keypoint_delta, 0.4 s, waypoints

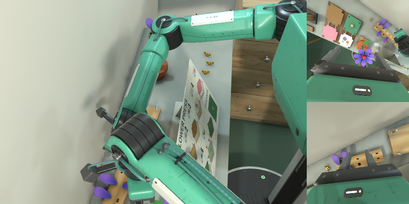R -141 996 622, -33 93 18, 44 -2 90, 45. L -25 680 309, 0 100 0, -13 0 99, 110. Base. Camera 1143, 0 77 64, 100 0 0

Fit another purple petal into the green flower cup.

R459572378500499485484500492 L500500500 B500500500
